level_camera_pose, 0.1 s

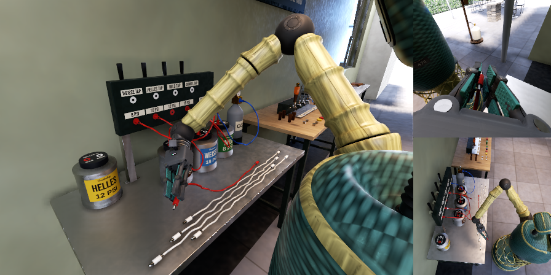R -93 372 466, -2 43 -90, -90 39 21, 14. Base. Camera 638, 0 39 92, 100 0 0
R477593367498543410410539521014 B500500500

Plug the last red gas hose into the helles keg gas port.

R472580363524551417408538497000
